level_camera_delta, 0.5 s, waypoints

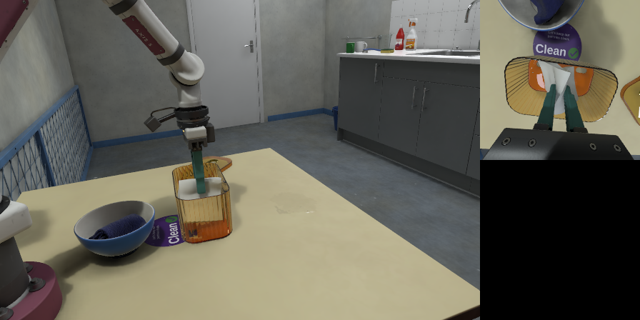R -108 300 660, 0 100 -1, -29 1 96, 15. Camera 1134, -2 35 94, 100 7 0

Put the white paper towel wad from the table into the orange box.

R500549500501506500495
